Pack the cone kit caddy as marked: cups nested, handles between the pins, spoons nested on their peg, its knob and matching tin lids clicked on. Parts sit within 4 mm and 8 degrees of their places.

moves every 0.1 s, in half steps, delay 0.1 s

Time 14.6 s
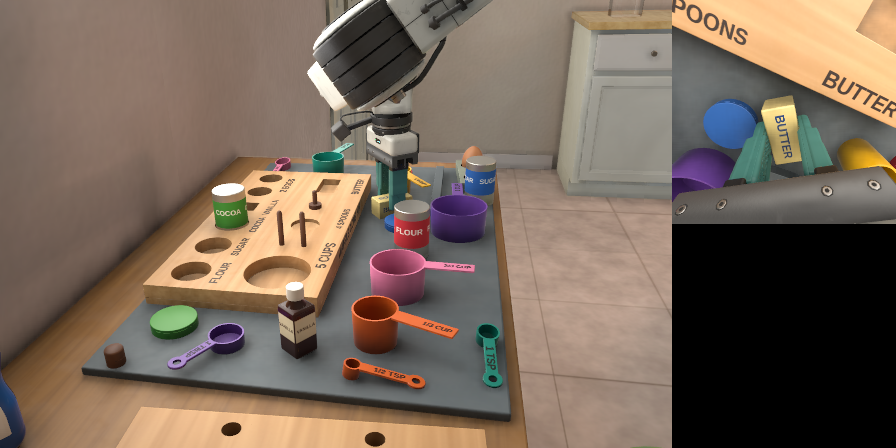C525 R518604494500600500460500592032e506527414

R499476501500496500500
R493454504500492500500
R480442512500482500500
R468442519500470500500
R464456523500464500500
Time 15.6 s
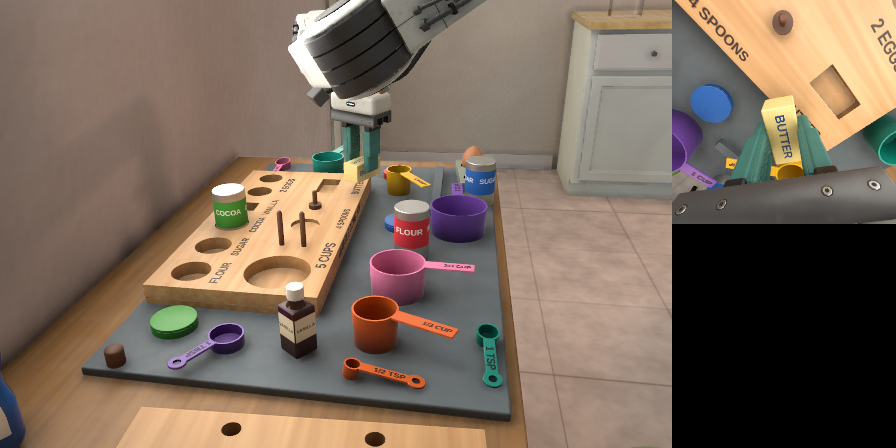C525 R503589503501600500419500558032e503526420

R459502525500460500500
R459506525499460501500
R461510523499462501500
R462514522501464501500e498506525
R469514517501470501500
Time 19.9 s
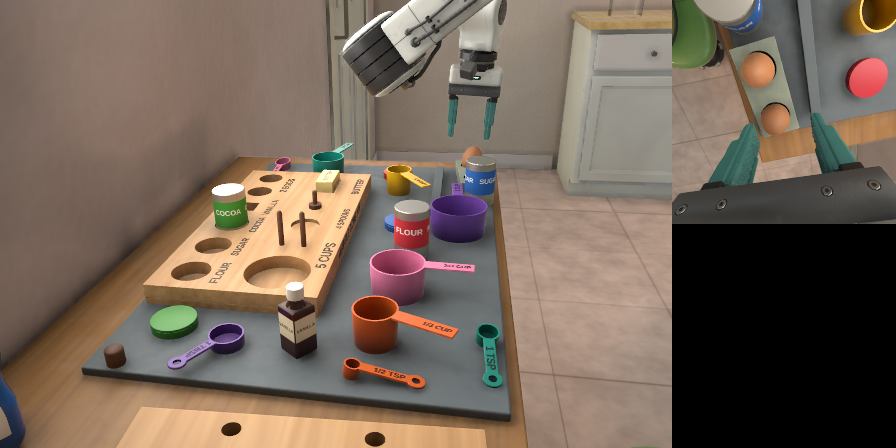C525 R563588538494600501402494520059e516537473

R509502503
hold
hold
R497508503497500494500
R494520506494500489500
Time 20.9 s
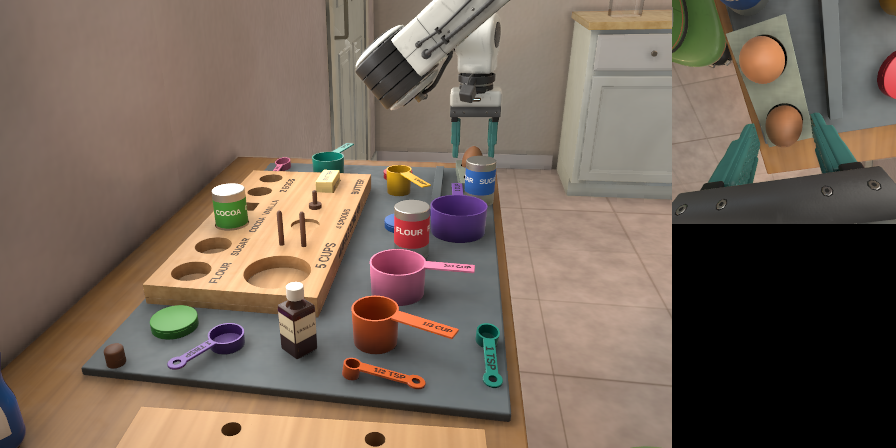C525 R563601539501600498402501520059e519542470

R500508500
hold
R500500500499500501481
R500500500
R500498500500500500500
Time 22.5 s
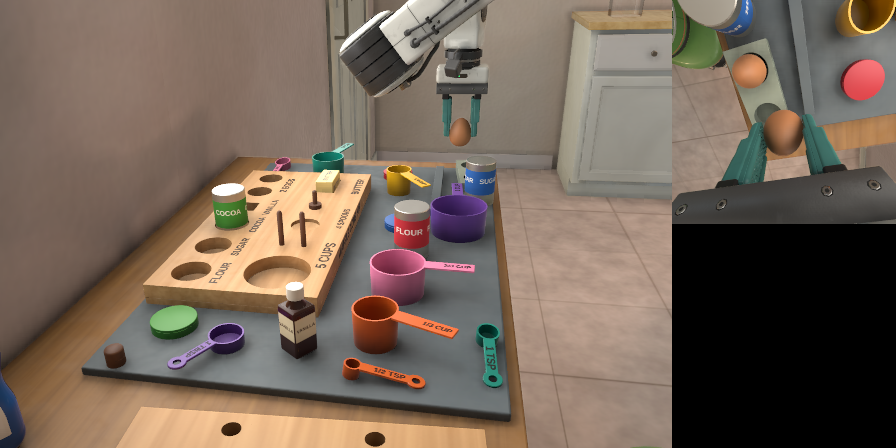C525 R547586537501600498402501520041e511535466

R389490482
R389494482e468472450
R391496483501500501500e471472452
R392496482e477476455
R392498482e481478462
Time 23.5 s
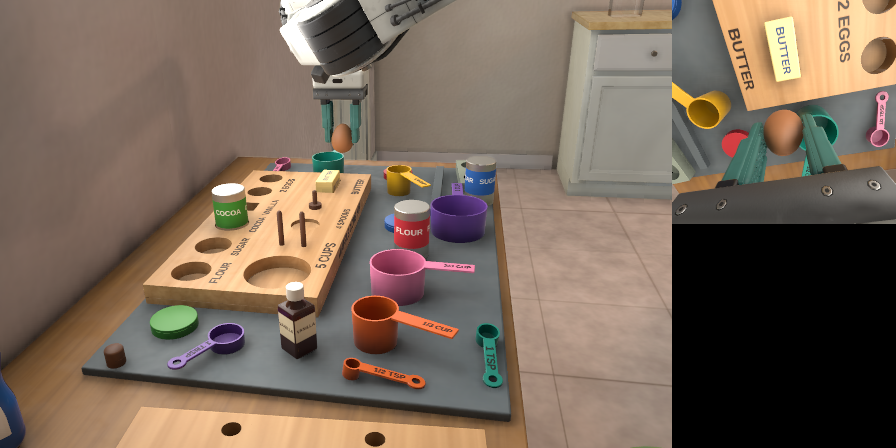C525 R492586528500600499402500521041e499523446

R394520483e493486499
R396524483e494488506
R404524485501500501500e496490513
R426520487e497492514
R452516492
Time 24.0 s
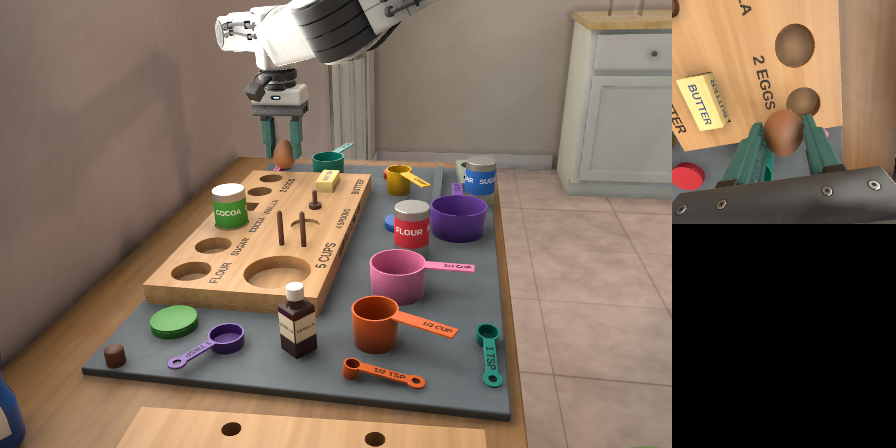C525 R466592524500600500402500521041e498520449

R477508498
R492502500
hold
hold
hold
hold
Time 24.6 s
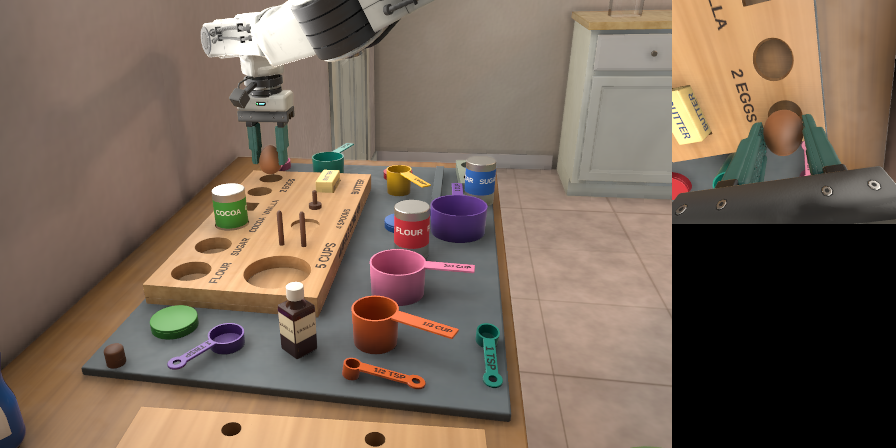C525 R463593524500600500402500521041e498520450

R503510500503500500500
R503520500
R503522500
R501520501
R500520500
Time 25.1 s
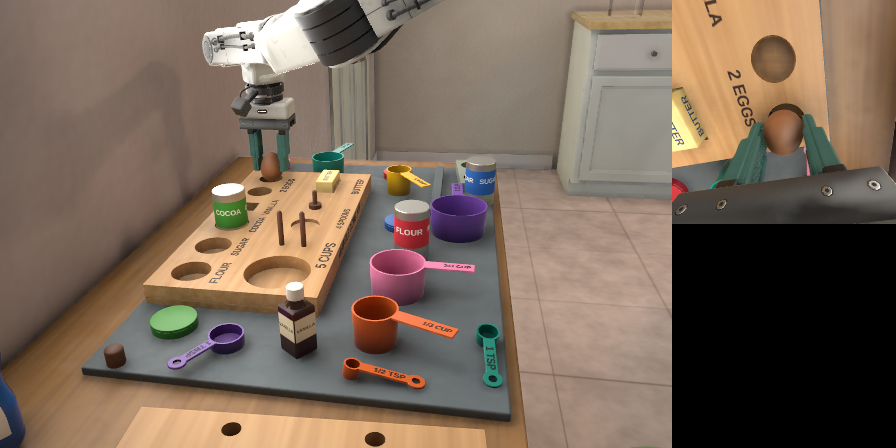C525 R463598524500600501402499521041e499522450

R500520500500500500508
R500512500
hold
hold
hold
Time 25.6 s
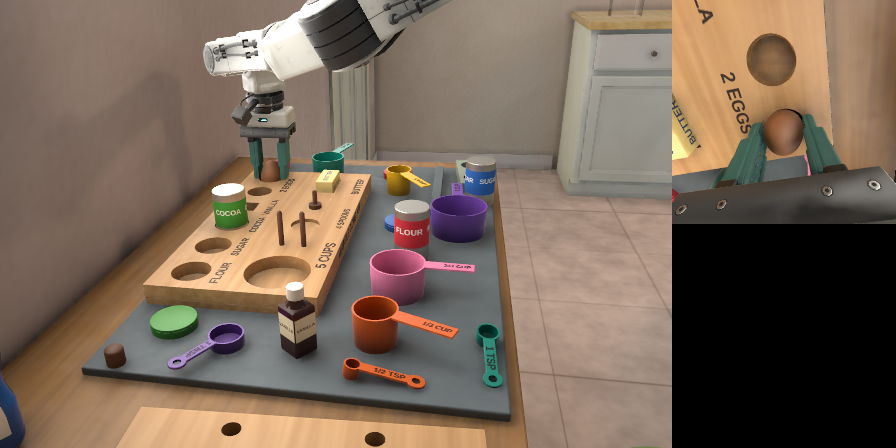C525 R463600524500600501402499521049e500523451

hold
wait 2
R500478500
R500450500
R503420500
R511408500500502500509e480462478
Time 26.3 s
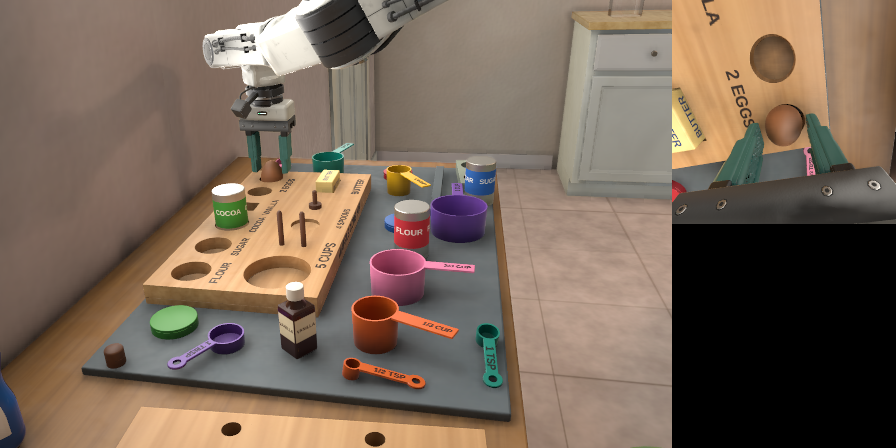C525 R463593524500600501402499521049e498520449

R548428499500508500500e487476468
R588462496499514501500e498498462
R610484495499516501500
R613490498501516501500
R616496498500518500500
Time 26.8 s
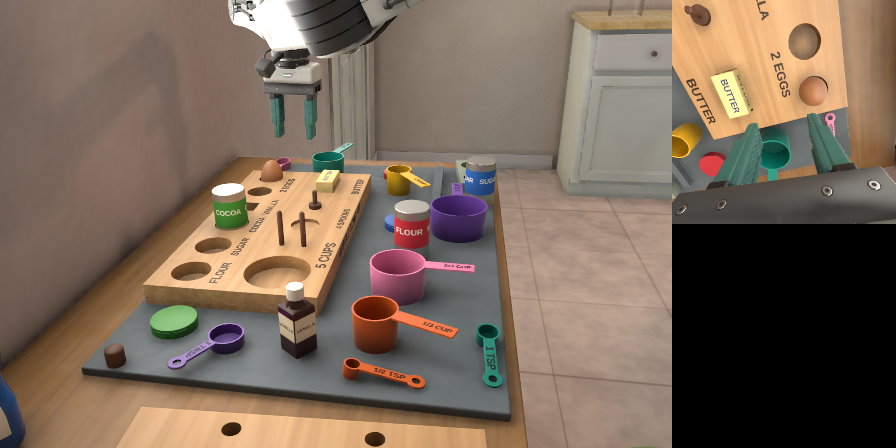C525 R481580523498600501405498530058e497520440

R615498497500518500500e508516489
R615498497500518500500
R615500497500516500500
R615502497500516500500
R613504498501518501500
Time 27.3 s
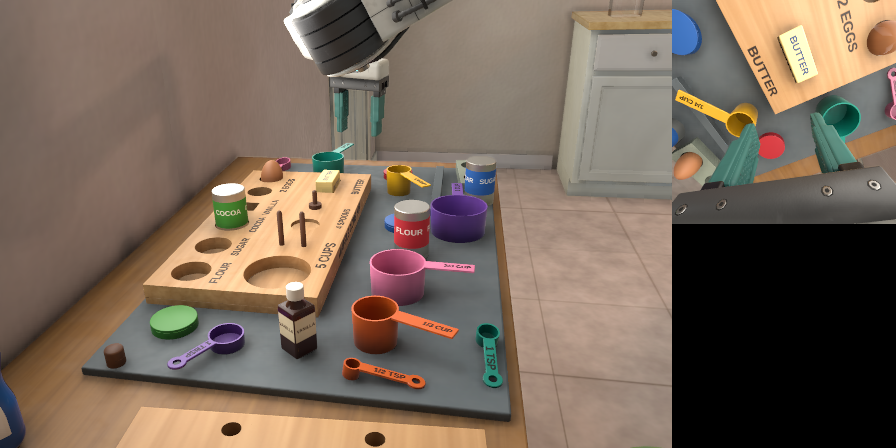C525 R515579522497600503411496546058e500525439

R615508497499518501500e510518527
R613510498500516500500e510518535
R612512497500516500500
R610516495501518501500
R607522498501518501500
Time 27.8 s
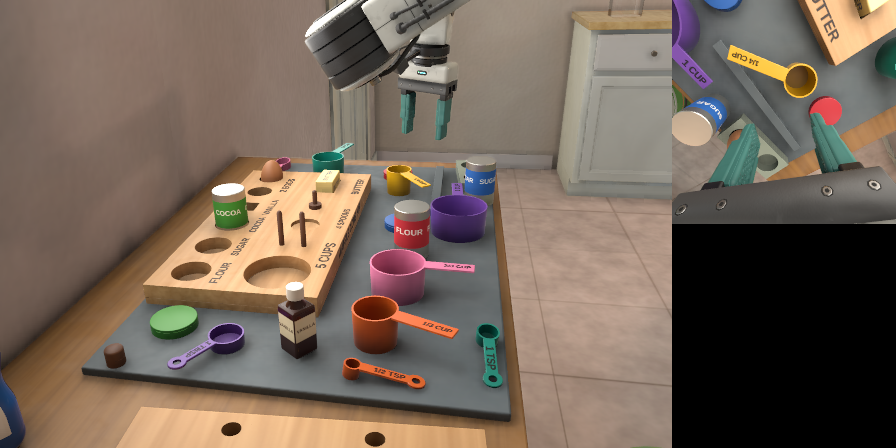C525 R542582521496600503419495558058e504531448

R599528498500514500500
R575528497500510500500
R552522498500508500500
R525512500
R508504500500502500500
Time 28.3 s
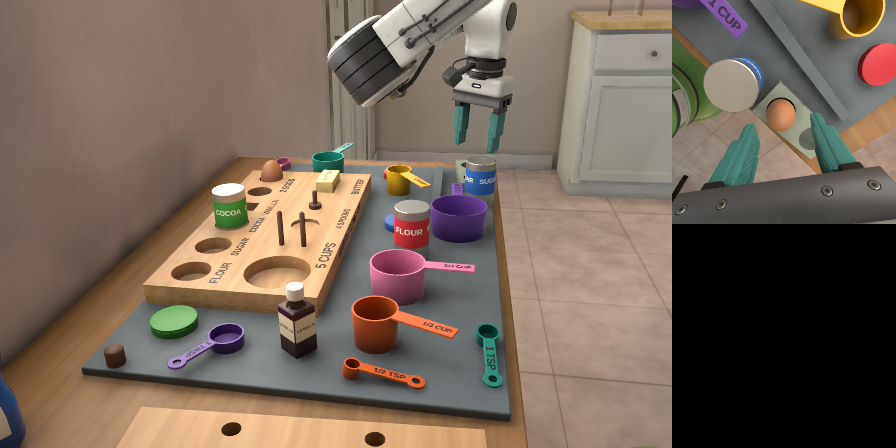C525 R562588520496600504426494566058e509537456

hold
R500498500
hold
R500498500500500500492
R500500500
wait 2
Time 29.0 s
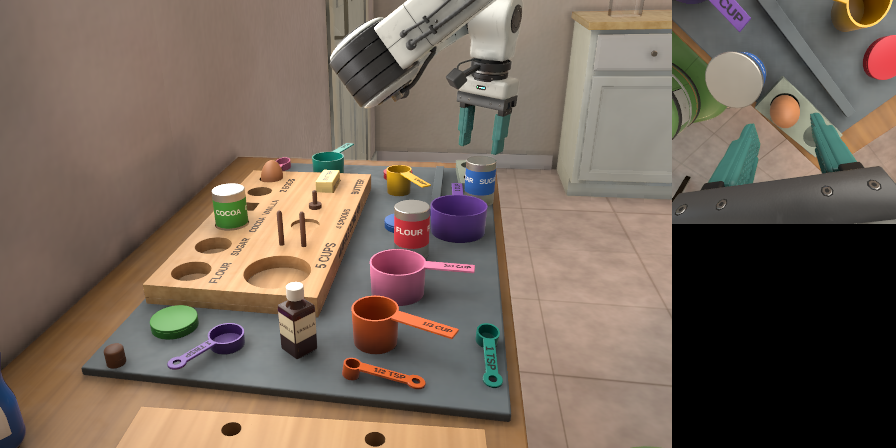C525 R562589520495600504426494567055e509537456

hold
hold
R500502500499500501500
R500506503494500506500
R501514504490500507500
R501524504489500509500
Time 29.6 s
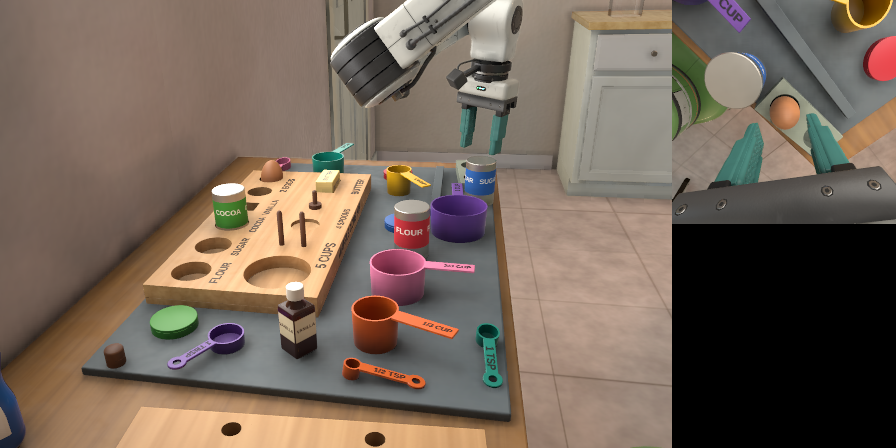C525 R562590521493600502426494567050e510537460

R499534501492500509500
R497542500
R496542499
R496538499
R499526499
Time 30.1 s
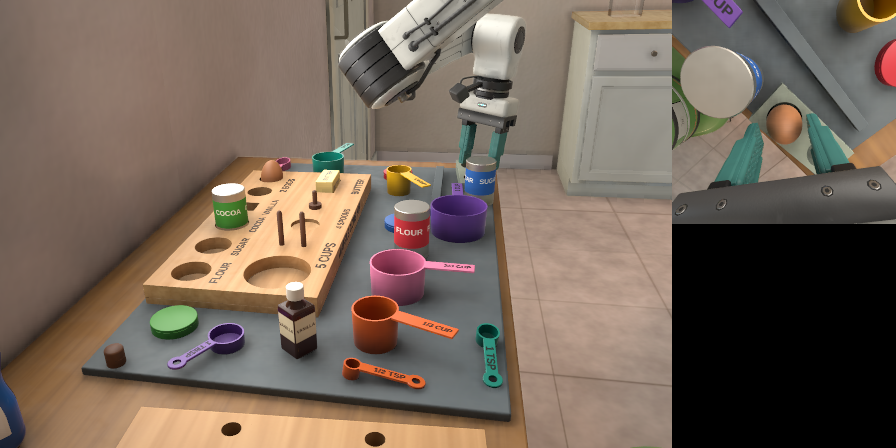C525 R561600521489599497426494567050e513540461

hold
hold
R500498500500500500490
hold
hold
R500500500
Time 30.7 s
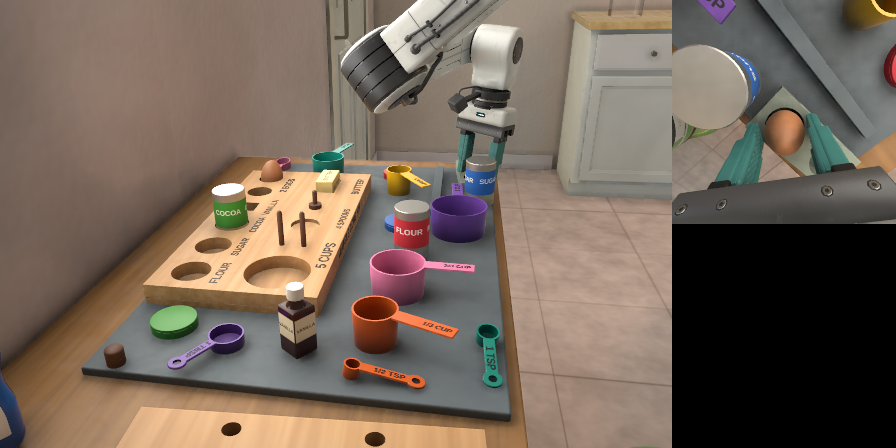C525 R561602521489599497426494567050e513540460

hold
hold
R500496500
R500476500
R497452500
R477428498e465450508
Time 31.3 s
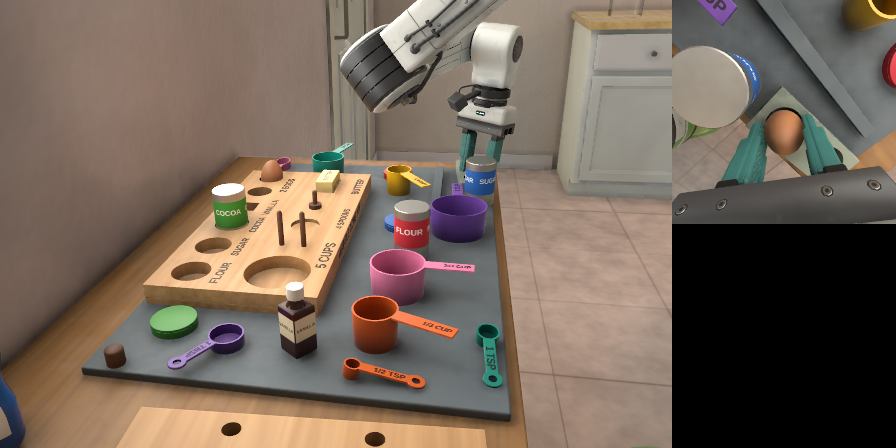C525 R561599521489599497426494567042e512538461

R456416494500500497500e446426498
R426434490e446432467
R405464486500500497500e457452438
R392482485501500496500e465462424
R389490485
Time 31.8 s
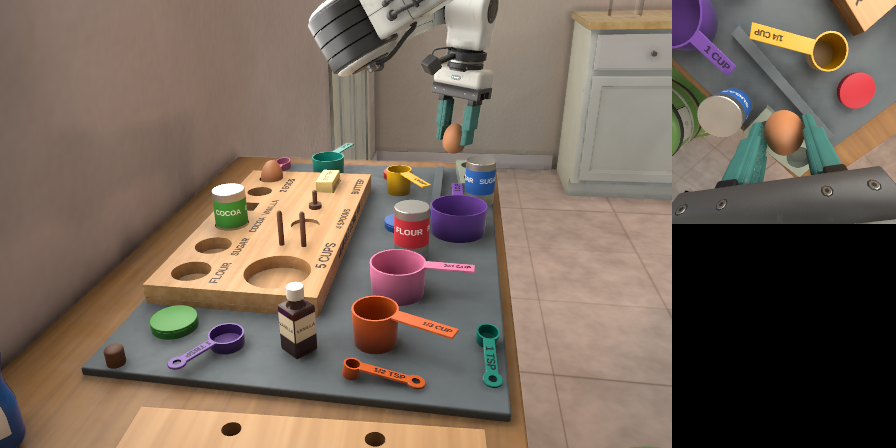C525 R541583518491600498426495567042e500523451

R388494483500500497500
R388496483500500497500
R389498485501498496500
R389500485
R389502485503500497500
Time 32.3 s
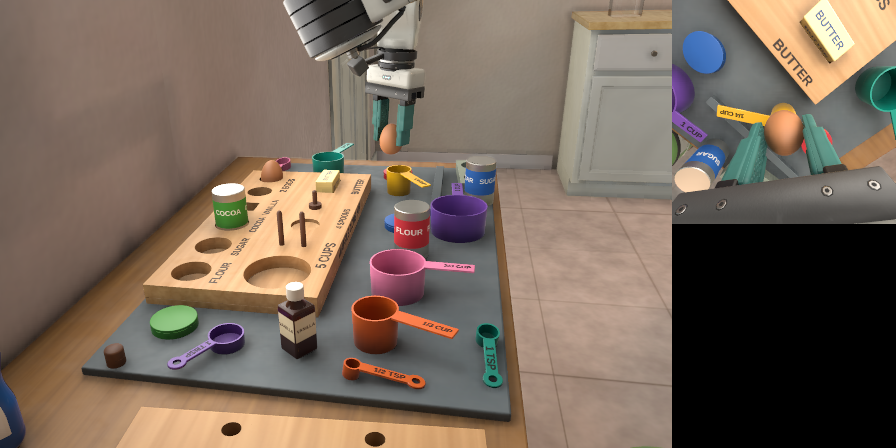C525 R511583514495600498426497567042e496517435

R388504483
R388506483500500497500
R389508485500500497500
R392512485503500497500
R392518485503500497500
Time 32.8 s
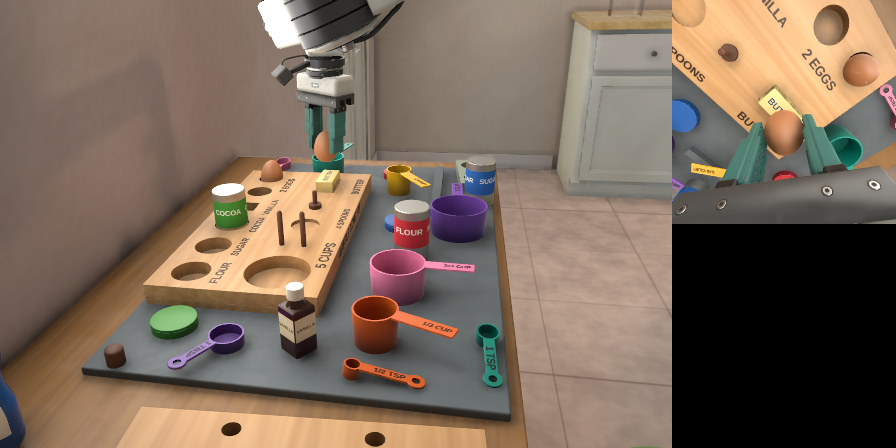C525 R481585510498600499426499567042e496515430

R397526486
R405532486500500497500
R429530490
R453526494
R476514499
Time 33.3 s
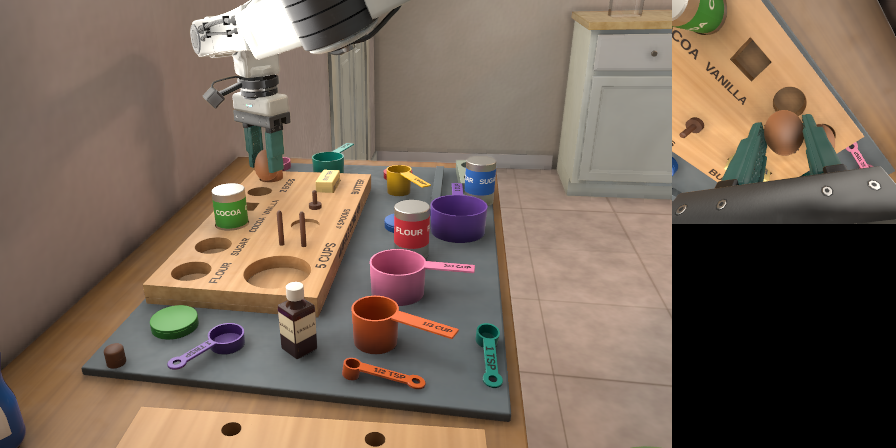C525 R460592507501600500426501567042e496516435

hold
hold
hold
hold
hold
R503500500
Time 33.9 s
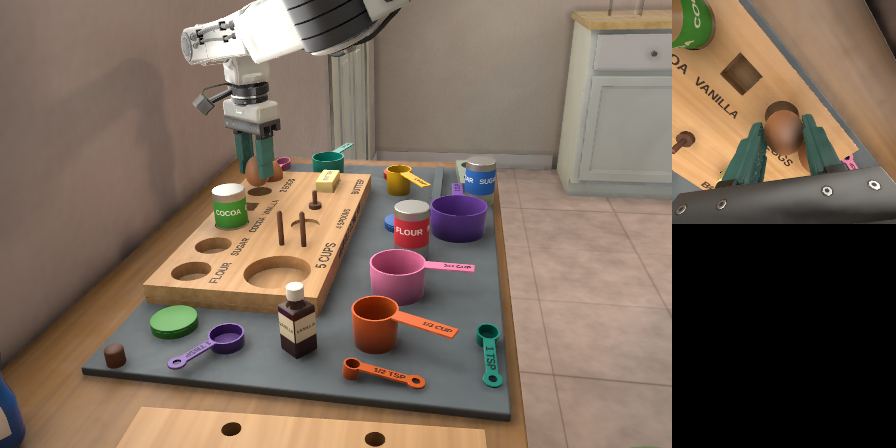C525 R458593507500600500426500567042e496516435

hold
hold
R501498501
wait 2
R500506500494500500500
R499512499489500500500
R500518500
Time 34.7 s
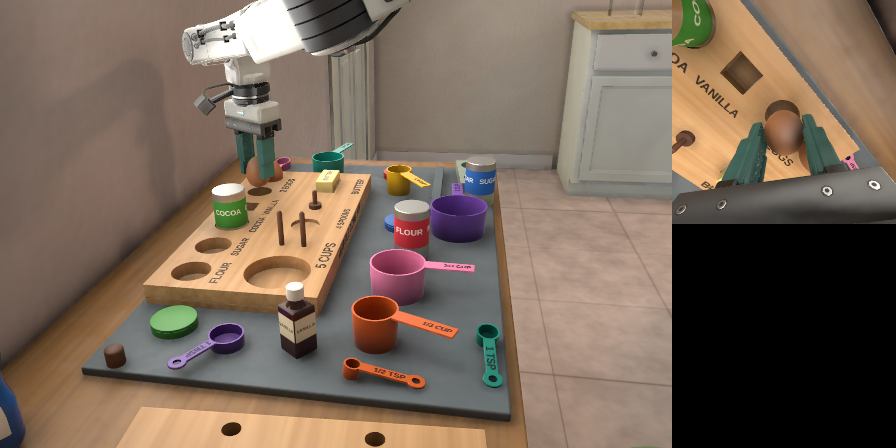C525 R459594507500600496426503567042e496516438

R499520499496500501500
R500524500
R501526501500500500508e503506508
R501516499
hold
